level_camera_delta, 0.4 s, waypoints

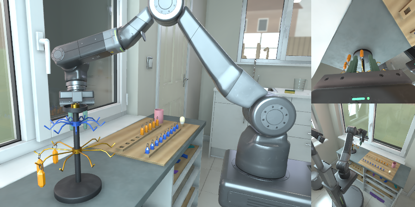R -256 229 707, 12 94 -31, 93 0 36, 32. Base. Camera 381, 1 19 98, 100 -3 0

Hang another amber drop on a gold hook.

R564499630502467501500 B500500500
